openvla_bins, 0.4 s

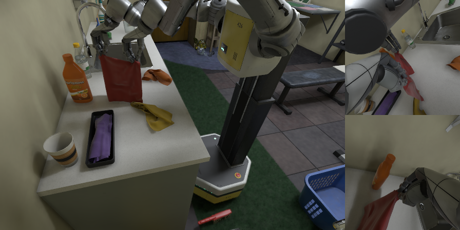R -330 -299 855, -4 75 66, -95 -23 21, 0, tips 19 50 131, 25 62 135, 6 57 133, -11 57 131. L -171 -261 818, -4 75 66, 97 20 -16, 0, tips 18 -47 132, 24 -61 135, 6 -59 134, -11 -56 131. Base. Camera 1505, 3 -75 -66

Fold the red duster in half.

120 127 92 128 132 130 0 128 128 128 128 128 128 128 128 128 128 128 128 119 130 90 129 133 132 0 128 128 128 128 128 128 128 128 128 128 128 128 128 128 128
